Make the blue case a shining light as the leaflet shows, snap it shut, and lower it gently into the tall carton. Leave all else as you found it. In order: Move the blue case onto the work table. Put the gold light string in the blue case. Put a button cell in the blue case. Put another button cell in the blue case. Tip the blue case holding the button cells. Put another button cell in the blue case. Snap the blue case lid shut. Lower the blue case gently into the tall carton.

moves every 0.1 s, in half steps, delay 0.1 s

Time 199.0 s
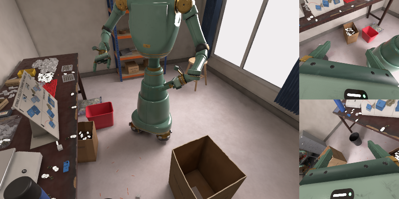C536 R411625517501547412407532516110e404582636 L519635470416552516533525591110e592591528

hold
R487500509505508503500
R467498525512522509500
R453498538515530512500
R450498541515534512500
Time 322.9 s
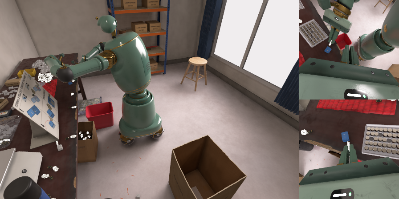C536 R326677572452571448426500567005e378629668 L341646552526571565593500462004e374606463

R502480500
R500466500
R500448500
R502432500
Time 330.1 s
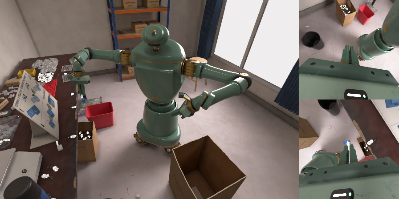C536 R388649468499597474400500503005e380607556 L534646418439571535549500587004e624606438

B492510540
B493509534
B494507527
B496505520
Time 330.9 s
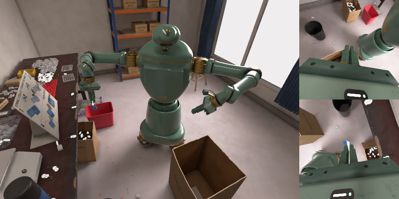C536 R409649451503597474401500488005e389607534 L561646423434571525536500593004e649606458

B505503517
B507505526
B509507534
B511508542
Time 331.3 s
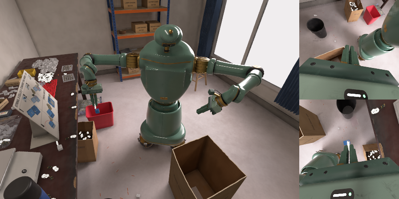C536 R417649441505597474402500482005e391607524 L569646422433571521530500595004e654606462

B514510550
B515512557
B517513563
B518514568
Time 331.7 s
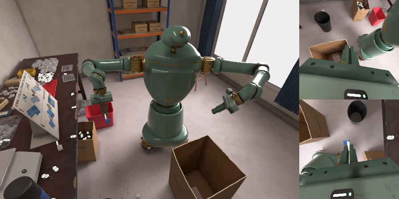C536 R439649417509597476406500466005e399607497 L593646423431571510515500599004e669606474

B519516573
B520517577
B521517579
B521517581
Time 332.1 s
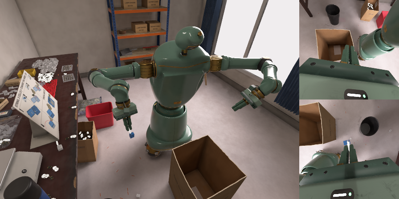C536 R477649389514597478416500446005e420607460 L626646429430571494492500600004e688606496

B521517582
B521517582
B521517580
B520517578
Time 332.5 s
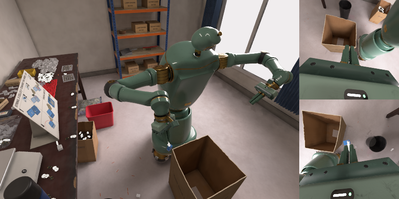C536 R525649370519597482432500427005e451607424 L658646445433571477468500595004e703606525

B519516575
B519515572
B518514567
B516513561
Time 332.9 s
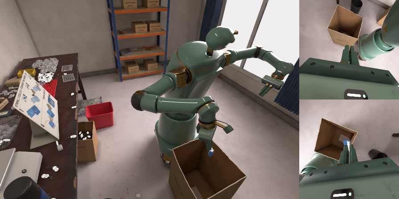C536 R571649363522597487450500414005e488607399 L684646466440571463447500585004e710606555

B514512554
B513510547
B511508540
B508506532
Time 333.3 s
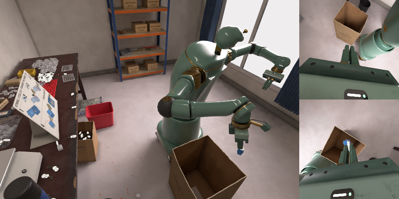C536 R604649364524597490464500407005e518607386 L700646484447571454435500576004e710606577

B506504523
B504503514
B502502506
hold
